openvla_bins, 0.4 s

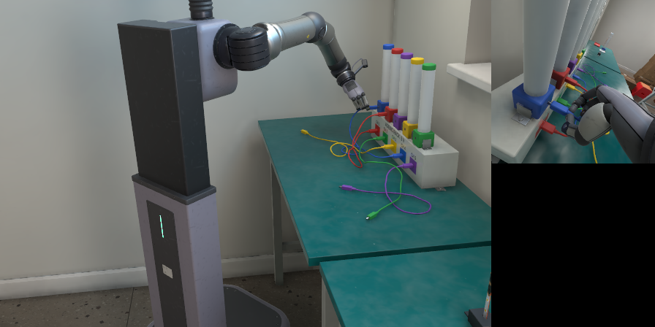R 414 -182 1781, 50 80 33, 0 37 -93, 0, tips 14 30 91, 16 45 92, 5 38 54, -8 36 48. Base. Camera 653, -5 -92 -38

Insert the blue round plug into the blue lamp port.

132 127 129 128 128 128 1 128 128 128 128 128 128 128 128 127 128 128 128 128 128 128
